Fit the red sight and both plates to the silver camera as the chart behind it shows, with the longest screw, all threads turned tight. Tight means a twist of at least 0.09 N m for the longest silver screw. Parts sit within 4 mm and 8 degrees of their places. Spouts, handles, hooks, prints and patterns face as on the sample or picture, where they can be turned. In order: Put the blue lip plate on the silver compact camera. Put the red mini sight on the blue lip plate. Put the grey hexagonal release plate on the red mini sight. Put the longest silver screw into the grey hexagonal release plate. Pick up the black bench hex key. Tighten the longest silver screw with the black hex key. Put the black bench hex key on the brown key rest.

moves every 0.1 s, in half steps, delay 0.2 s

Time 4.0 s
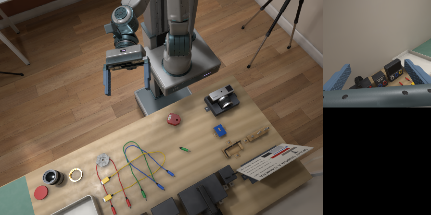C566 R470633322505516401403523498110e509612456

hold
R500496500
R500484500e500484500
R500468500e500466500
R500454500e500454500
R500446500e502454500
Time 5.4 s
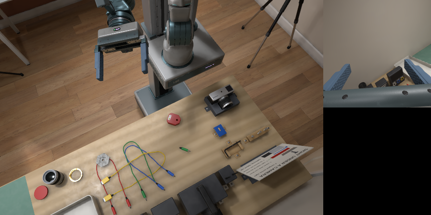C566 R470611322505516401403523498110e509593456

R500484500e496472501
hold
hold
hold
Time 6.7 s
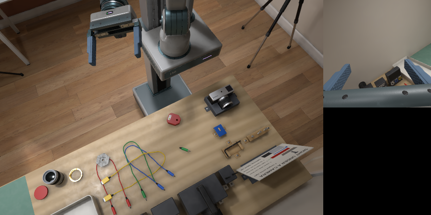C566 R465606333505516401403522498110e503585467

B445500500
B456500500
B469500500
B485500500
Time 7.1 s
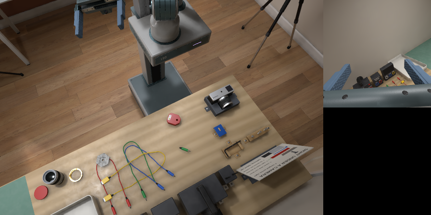C566 R453606355505516401403523498110e492585489

hold
hold
hold
hold
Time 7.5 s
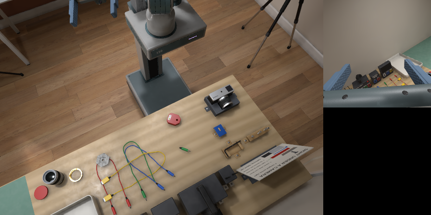C566 R450606363505516401403523498110e488585496

hold
hold
hold
Re515496492
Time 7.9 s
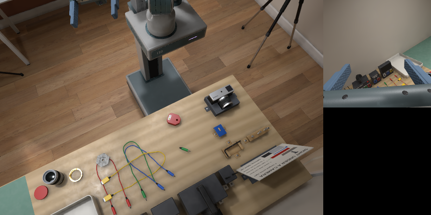C566 R450606362505516401403523498110e488585496

Re531490481
Re540488474
Re540490472
Re538492472
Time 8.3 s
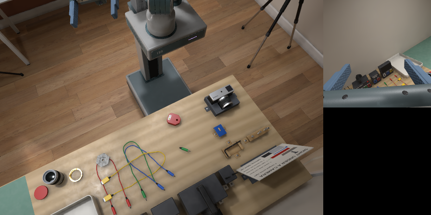C566 R450606362505516401403522498110e491584494

Re536492470
R500500498e534494470
R498502498e532494471
Re530496473
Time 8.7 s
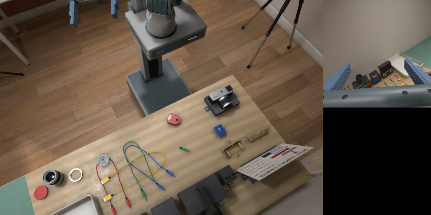C566 R450606362505516401403522499110e499582489

Re528496473
Re528498473
Re526498472
Re526498472
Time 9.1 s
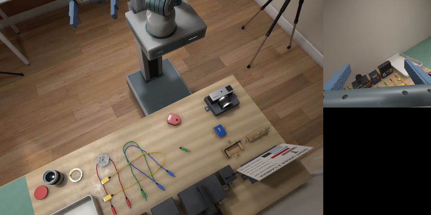C566 R450606362505516401403522499110e506581483

Re526498472
Re524500472
Re524500472
R498500500e522500472
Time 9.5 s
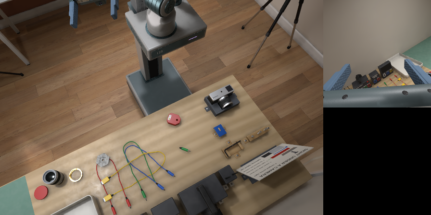C566 R450606362505516401402522499110e511581477

Re522502470
R500500500500500498500e524502470
R504500499e522504474
R516508500504498501500e517504493
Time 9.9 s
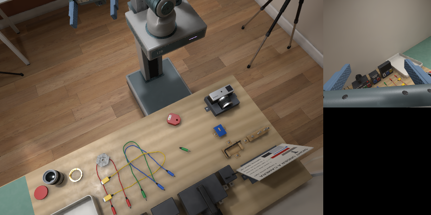C566 R450606362505516401402522499110e516581471

R535518501511494504500
R565534502519492507500
R595548501526488510500
R616560502532486511500e560524523
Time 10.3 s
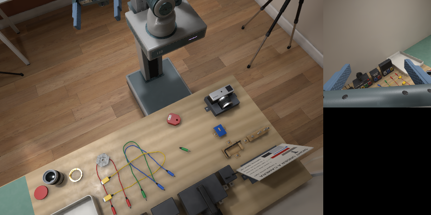C566 R453608362507520402402522498110e520582469

R620566504534484511500e560526521
R620570504536482511500e553526518
R622572503536480511500e543524518
R620574504536480511500e537520515
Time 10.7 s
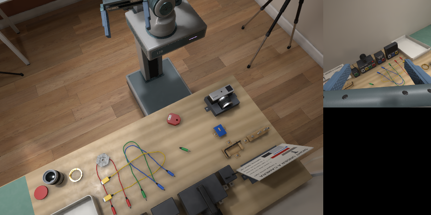C566 R475620362513540409401515493110e532586474

R618576504534480511500e530516510
R616578504534480509500e523512503
R614580507535478507500e514508496
R612582507535478507500e506502487
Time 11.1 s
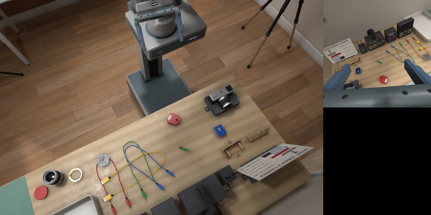C566 R500635363520563425402511483110e540591477

R610584505533478507500e501496480
R608586504527478506500e496492474
R604590502521478505500e493492471
R597592499505480503500e493494479
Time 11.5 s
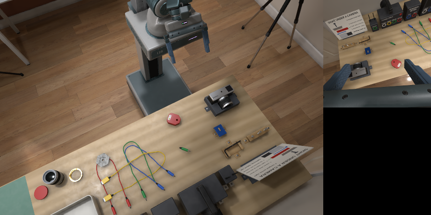C566 R523652364526580446405511471110e542591475

R590592494488482500500e490492487
R578588494475488498500
R564582492469494499500e487492484
R545576493471500498500e528514484
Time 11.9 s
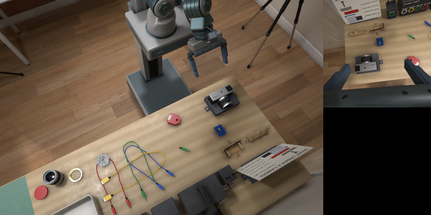C566 R543671363531584454410510458110e541590470

R531572493476502500500e579548488
R523572490480502499500
R517570489484500498500
R509554493
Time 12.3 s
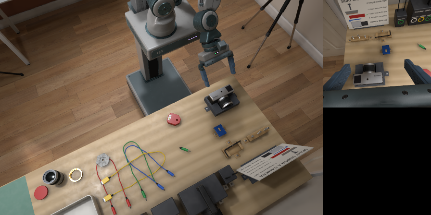C566 R554687362533573440411503454110e546593467

R503534495
R500516500
hold
hold
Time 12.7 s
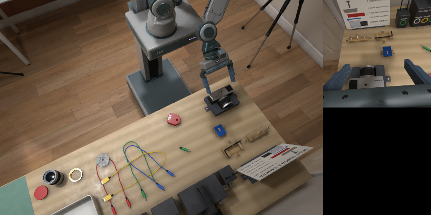C566 R557699360534568435411500454110e563607465

R500498500
hold
hold
hold
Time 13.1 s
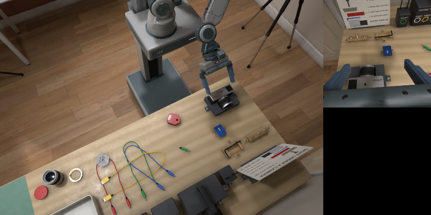C566 R557699360534568435411500454110e564608465

R502496500
R504490501
R507484503
R509478505502498498500
R511472504
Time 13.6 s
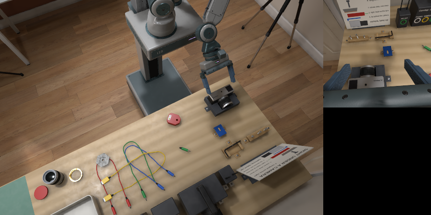C566 R558699360534568435411500454110e563607465

R513466504502498498500
R513462506502498498500
R511456506501496496500e441456511
R507454505501496496500e432452508
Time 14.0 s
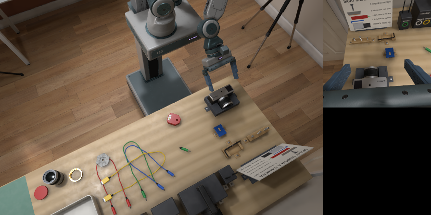C566 R560693361535569436412502453110e557601468

R505452503501498496500e426452505
R502450500501498496500e419452502
R500450498501498496500e412454495
R493454493501500496500e407456486
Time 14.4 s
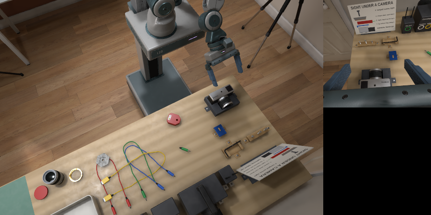C566 R562684362538568438413505451110e544592470

R488456488501500496500e402460479
R483462482e400466467
R480470477502502498500e398472457
R477480471502502498500e398480445
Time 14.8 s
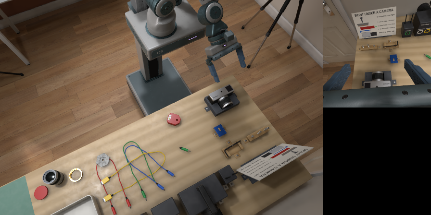C566 R560674361541568439413508451110e525583467

R476490465502502498500e401488434
R475500457502504498500e408496425
R477512453502504498500e414504416
R478524451502504500500e423514409
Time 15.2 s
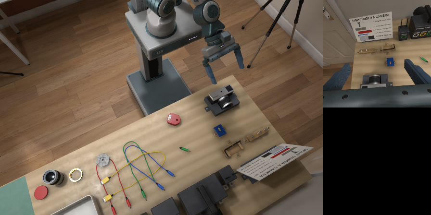C566 R556670355541568439413510452110e504578456

R480536448502504502500e430522403
R486546448500504502500e442530398
R492558449500504502500e454538396
R497568452500504502500e466546396
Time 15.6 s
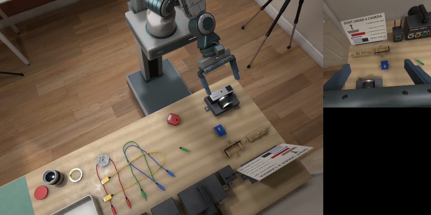C566 R551675345539569439411510455110e487581438

R501576457501504504500e476552398
R506582463501502504500e487556403
R511584468499500504500e496560408
R514586476499500504500e503562413
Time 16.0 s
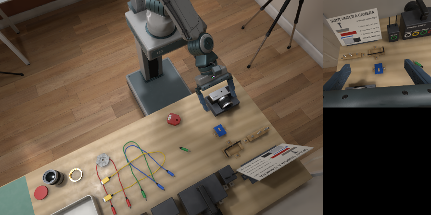C566 R550688335536570438410509457110e480590416

R517586481499500504500e510562420
R518584487499500504500e515562429
R521580491499498504500e519560438
R519572495499498504500e520556446
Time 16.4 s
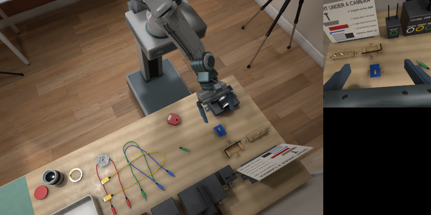C566 R553706330534571438410506457110e480602398

R518566499497498505500e521550454
R517560503497498505500e520546460
R517552505498496502500e519540469
R513540504
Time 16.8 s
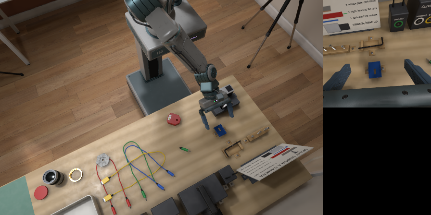C566 R557722328533571438410502456110e484614386

R509530503498498502500
R505522503
R505512503
hold
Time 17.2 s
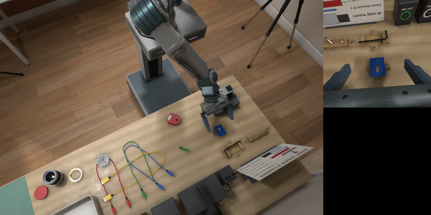C566 R560731329533571437411500454110e487621381

hold
R501508496500500500460
R504520489500500500460
R507532483500500498460
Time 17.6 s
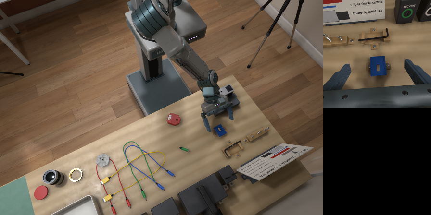C566 R560732329533571437411500454110e488623380

R509538480500500498485
R506532487
R503520493
R500508498
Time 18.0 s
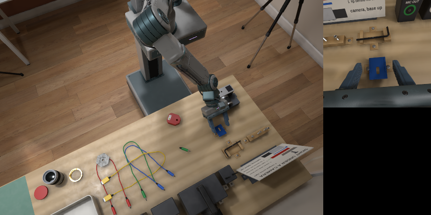C566 R562738326533570437411500454062e488629376

hold
hold
R500500500
R500500500500500500460
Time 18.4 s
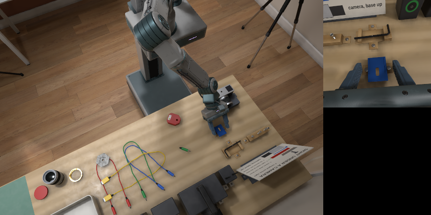C566 R562741325533570437411500454062e489632375

R500500500500500500460
R500500500500500500460
R500500500500500500490
R500500500500500500490
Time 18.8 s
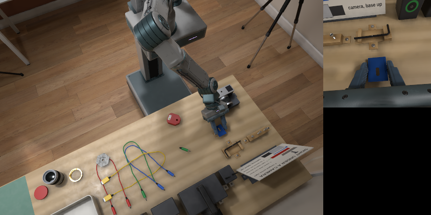C566 R562741325533570437411500454039e489632375

R500500500500500500490
R500498500
R500492500
R500482502
R499464508
R497444519
R495430545
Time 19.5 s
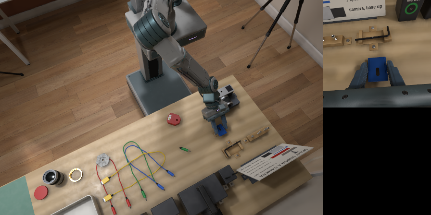C566 R562738326533570437411500454039e489630376

R491426572e501416557
R489438597
R488454609
R490478603
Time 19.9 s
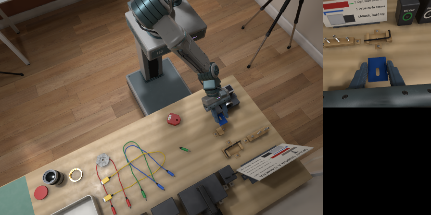C566 R561724336533570437411500454039e488617384

R493492588
R499502561
R502504536
hold
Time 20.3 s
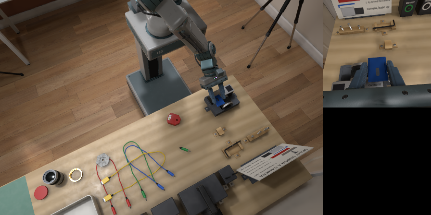C566 R559720358533570437411500454039e489607392

R501502504
hold
hold
R508500511
R516502526
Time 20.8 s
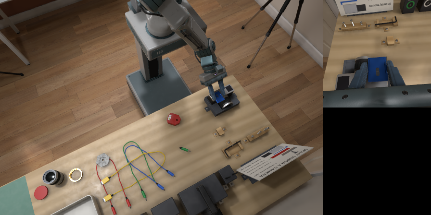C566 R559721360533570437411501454039e490607392

R526508540
R529512542
R523516533
R513518520
